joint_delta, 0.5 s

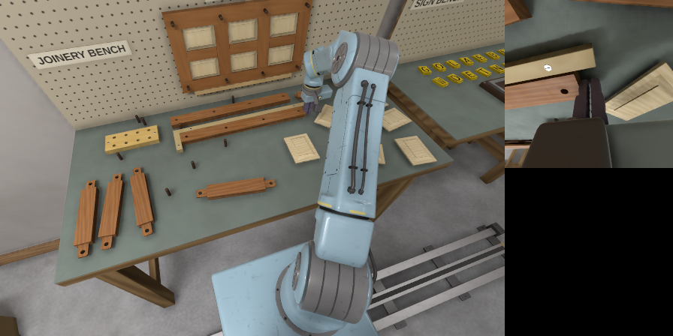R joints 32 55 15 73 -32 63 -31, 635 -262 17, 0 0 -100, 0 -100 0, 3. Torso joints 505. Base. Camera 10 161 633, 56 -19 -80, -31 -95 0

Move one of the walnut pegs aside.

R504489502483499538476517 B500500500
